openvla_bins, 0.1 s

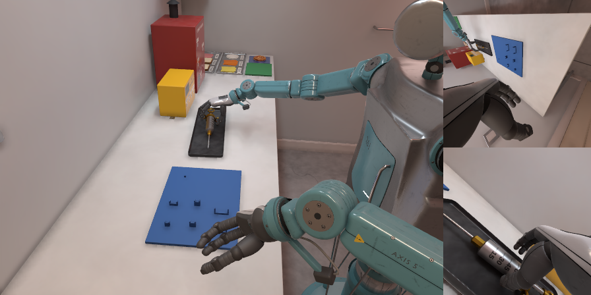R -53 -124 1448, -40 80 45, -92 -34 -21, 58, tips 15 8 125, 21 82 126, 4 82 126. L -23 184 543, -84 54 1, 8 16 -98, 50, tips 15 -14 125, 21 -79 125, 4 -79 125. Base. Camera 728, 1 -84 -54

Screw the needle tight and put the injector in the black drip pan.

131 117 121 128 128 128 161 128 128 128 128 128 128 128 128 128 128 128 128 128 128 128 133 128 128 128 128 128 128 128 128 128 128 128 128
